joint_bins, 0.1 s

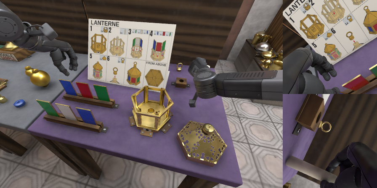R joints 118 27 -127 89 -164 59 -143, 738 -218 90, 64 -70 -31, 74 67 0, 7, tips 16 31 124, 16 62 126, 6 45 63, -10 43 56, -22 42 50. L joints 121 65 -89 99 83 -73 29, 571 326 177, 0 0 -100, -99 14 0, 19, tips 15 -29 125, 24 -64 126, 6 -64 125, -10 -40 66, -21 -39 60. Torso joints 151. Base. Head 6 32. Camera 191 11 449, 71 10 -70, 11 -99 -2

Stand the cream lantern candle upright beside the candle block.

128 128 128 128 128 128 129 0 128 128 128 128 128 128 128 128 128 128 128 128 128 128 128 128 128 128 128 128 128 128 51 128 128 128 128 128 128 128 128 128 128 128 128 128 128 128 128 128 128 128 128 128
